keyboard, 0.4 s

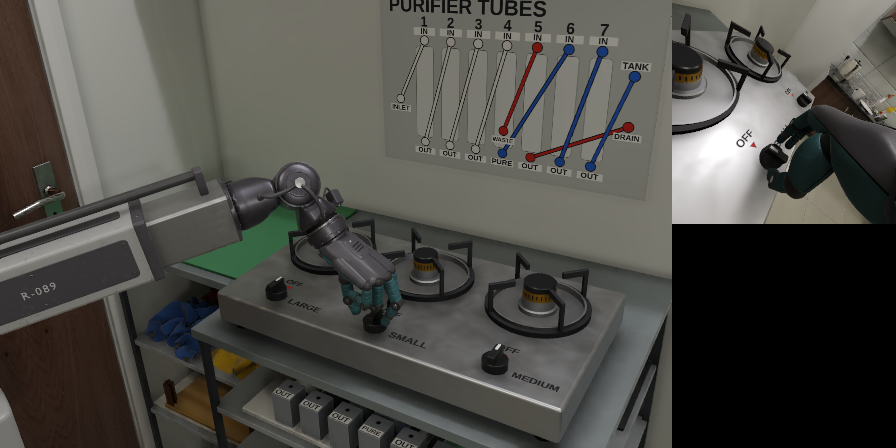R 18 592 899, 0 100 0, 87 0 -49, 39, tips 15 20 122, 24 73 123, 6 74 123, -8 31 78, -18 32 70. Base. Camera 706, -3 44 90, 100 7 0

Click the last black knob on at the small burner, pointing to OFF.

> w1 x9 thumb 0 4 0 index 0 -3 0 middle 0 -7 0
